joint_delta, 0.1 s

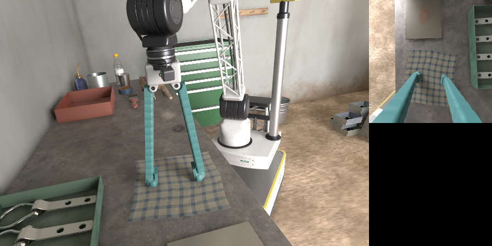R joints -8 20 91 0 68 -29, 839 110 824, 0 0 -100, 60 -80 0, 100. Torso joints 111. Camera 1267 435 1220, -76 -50 -41, -51 85 -8

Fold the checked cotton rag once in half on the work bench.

R488490517500493487500
